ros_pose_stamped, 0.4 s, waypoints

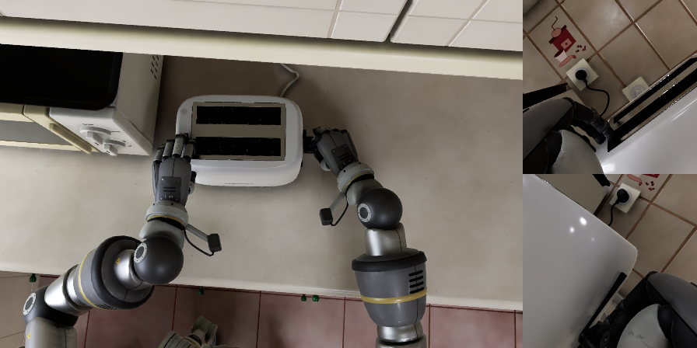R 750 138 88, 14 44 -89, 57 69 44, 0, tips 18 37 67, 14 41 105, 5 37 62, -8 34 56, -18 33 50. L 601 307 161, 51 17 -85, -74 -42 -53, 49, tips 12 -10 105, 18 -70 105, 4 -75 105, -10 -66 102, -23 -68 92. Camera 512 111 1001, 15 9 -98, 50 -87 0
right_pose: {position: {x: 0.7496, y: 0.1381, z: 0.0875}, orientation: {x: -0.309, y: -0.920, z: -0.239, w: 0.002}}
right_gripper: {position: 0.0000}
right_thumb: {thumb_x: 0.0179, thumb_y: 0.0374, thumb_z: 0.0674}
right_index: {index_x: 0.0143, index_y: 0.0409, index_z: 0.1049}
right_middle: {middle_x: 0.0049, middle_y: 0.0370, middle_z: 0.0622}
right_ring: {ring_x: -0.0083, ring_y: 0.0337, ring_z: 0.0560}
right_little: {little_x: -0.0184, little_y: 0.0325, little_z: 0.0502}
left_pose: {position: {x: 0.6005, y: 0.3074, z: 0.1613}, orientation: {x: -0.824, y: 0.493, z: -0.180, w: 0.212}}
left_gripper: {position: 0.0495}
left_thumb: {thumb_x: 0.0125, thumb_y: -0.0103, thumb_z: 0.1046}
left_index: {index_x: 0.0178, index_y: -0.0700, index_z: 0.1052}
left_middle: {middle_x: 0.0038, middle_y: -0.0748, middle_z: 0.1049}
left_ring: {ring_x: -0.0105, ring_y: -0.0664, ring_z: 0.1021}
left_little: {little_x: -0.0230, little_y: -0.0680, little_z: 0.0916}

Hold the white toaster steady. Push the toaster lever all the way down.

right_pose: {position: {x: 0.7502, y: 0.1378, z: 0.0794}, orientation: {x: -0.310, y: -0.922, z: -0.234, w: 0.004}}
right_thumb: {thumb_x: 0.0184, thumb_y: 0.0374, thumb_z: 0.0676}
right_index: {index_x: 0.0151, index_y: 0.0392, index_z: 0.1042}
right_middle: {middle_x: 0.0049, middle_y: 0.0370, middle_z: 0.0621}
right_ring: {ring_x: -0.0085, ring_y: 0.0334, ring_z: 0.0567}
right_little: {little_x: -0.0185, little_y: 0.0324, little_z: 0.0505}
left_pose: {position: {x: 0.6019, y: 0.3068, z: 0.1562}, orientation: {x: -0.826, y: 0.494, z: -0.176, w: 0.205}}
left_gripper: {position: 0.0348}
left_thumb: {thumb_x: 0.0128, thumb_y: -0.0141, thumb_z: 0.1045}
left_index: {index_x: 0.0176, index_y: -0.0672, index_z: 0.1052}
left_middle: {middle_x: 0.0036, middle_y: -0.0714, middle_z: 0.1050}
left_ring: {ring_x: -0.0103, ring_y: -0.0666, ring_z: 0.1021}
left_little: {little_x: -0.0231, little_y: -0.0680, little_z: 0.0915}
